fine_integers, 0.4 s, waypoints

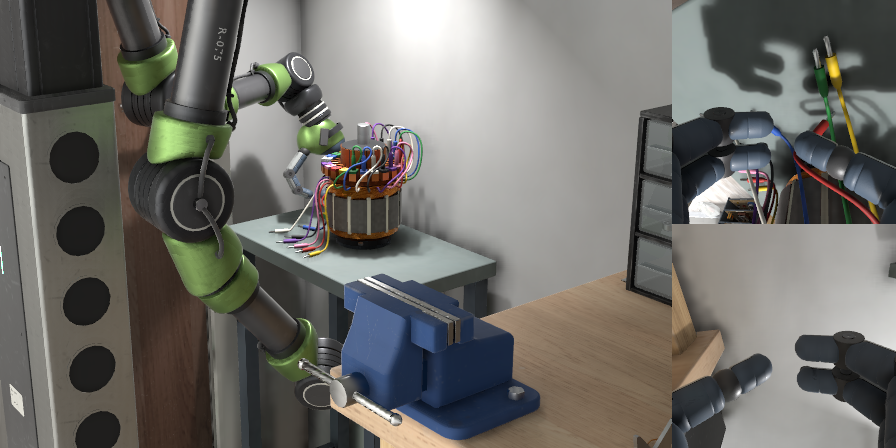R 391 -283 -1, 100 7 0, -7 100 1, 14, tips 0 -16 130, 12 15 131, -12 15 131. L 524 305 46, -26 -19 -95, 88 -45 -14, 13, tips 0 15 129, 12 -15 130, -12 -15 130. Base. Camera -619 -1353 672, 55 77 -32, 81 -59 -1
39050,-28277,-123,-481,15720,562,1440,0,-1626,12993,1151,1538,13070,-1151,1510,13060,52394,30480,4591,26053,16241,-5053,1327,0,1527,12851,1152,-1506,12993,-1151,-1514,13001,0,0,0

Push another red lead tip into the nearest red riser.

39104,-28282,-152,-484,15723,558,1445,0,-1620,12999,1151,1527,13077,-1151,1522,13071,52383,29921,3417,25851,16041,-5142,1420,0,1627,12951,1152,-1506,13093,-1152,-1514,13101,-12,-5,1
